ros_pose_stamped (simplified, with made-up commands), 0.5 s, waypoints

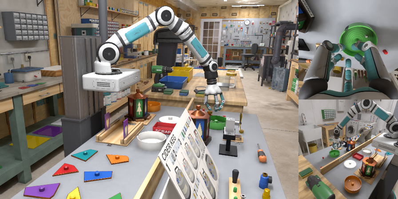R 612 293 123, 16 -7 -98, 75 66 7, 38, tips 0 -27 147, 26 -9 147, 16 22 146, -16 22 146, -26 -8 146. Base. Camera 661 -1177 554, -29 92 -26, 95 30 1
pose: {position: {x: 0.6119, y: 0.2928, z: 0.1228}, orientation: {x: 0.412, y: 0.907, z: 0.000, w: 0.088}}
gripper: {position: 0.0381}
thumb: {thumb_x: 0.0000, thumb_y: -0.0271, thumb_z: 0.1466}
index: {index_x: 0.0258, index_y: -0.0086, index_z: 0.1468}
middle: {middle_x: 0.0162, middle_y: 0.0217, middle_z: 0.1465}
ring: {ring_x: -0.0155, ring_y: 0.0220, ring_z: 0.1462}
little: {little_x: -0.0262, little_y: -0.0081, little_z: 0.1464}
base: {forward: 0.0000, left: 0.0000, turn_left: 0.000}

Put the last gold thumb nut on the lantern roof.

pose: {position: {x: 0.7578, y: 0.2715, z: 0.0926}, orientation: {x: 0.118, y: 0.987, z: -0.017, w: 0.109}}
gripper: {position: 0.0379}
thumb: {thumb_x: 0.0000, thumb_y: -0.0266, thumb_z: 0.1466}
index: {index_x: 0.0257, index_y: -0.0084, index_z: 0.1468}
middle: {middle_x: 0.0161, middle_y: 0.0213, middle_z: 0.1465}
ring: {ring_x: -0.0155, ring_y: 0.0217, ring_z: 0.1461}
little: {little_x: -0.0261, little_y: -0.0080, little_z: 0.1464}
base: {forward: 0.0000, left: -0.0001, turn_left: 0.000}
